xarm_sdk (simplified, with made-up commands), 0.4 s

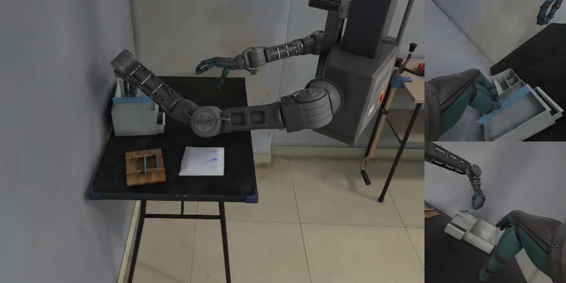R 585 17 926, 46 44 -77, 61 48 63, 96, tips 15 -12 123, 21 106 124, 4 106 125, -13 107 122. L 732 319 950, 11 -2 -99, -64 76 -8, 0, tips 15 -40 124, 20 -51 125, 5 -52 125, -13 -47 122. Base. Camera -271 1228 1737, 45 -65 -61, -82 -58 2
right.set_servo_cartesian([584.7, 16.7, 926.4, 140.6, -2.6, 130.6])
right.set_gripper_position(850)
right.move_thumb(14.9, -12.0, 123.1)
right.move_index(21.1, 105.7, 124.2)
right.move_middle(4.0, 106.3, 125.3)
right.move_ring(-12.5, 106.7, 121.6)
left.set_servo_cartesian([731.8, 318.6, 950.4, -175.3, 4.0, -139.4])
left.set_gripper_position(0)
left.move_thumb(15.0, -39.5, 124.2)
left.move_index(19.9, -51.4, 125.4)
left.move_middle(4.9, -51.7, 125.3)
left.move_ring(-12.5, -46.7, 122.0)
base.move(0.0, 0.0, 0.0)

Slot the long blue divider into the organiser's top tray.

right.set_servo_cartesian([584.9, 16.9, 926.5, 140.6, -2.7, 130.6])
left.set_servo_cartesian([733.9, 316.1, 950.5, -174.9, 2.4, -140.0])
left.move_thumb(17.1, -60.0, 115.3)
left.move_index(19.5, -37.7, 119.5)
left.move_middle(5.0, -44.2, 121.6)
left.move_ring(-12.5, -46.6, 122.0)
base.move(-0.1, 0.2, 0.0)
